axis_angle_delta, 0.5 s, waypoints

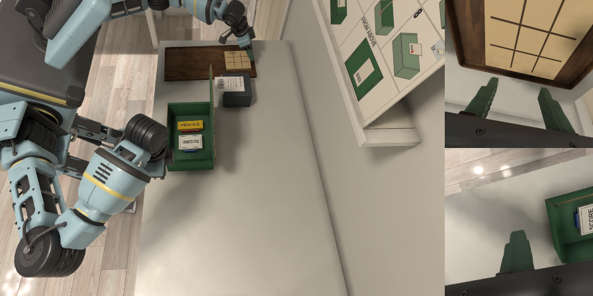R 420 -321 169, 0 0 -100, 4 100 0, 0. L 756 289 54, 42 2 -91, -4 100 0, 60. Base. Camera 554 -651 898, 5 48 -87, 100 -5 3

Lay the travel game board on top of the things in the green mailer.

right position: 0.3 2.1 -0.2; rotation: 0.95 0.07 0.29 0.8; gripper: 0.0
left position: -1.1 -0.3 -2.5; rotation: 0.49 -0.83 0.26 0.2
base: 0.0 0.0 0.0
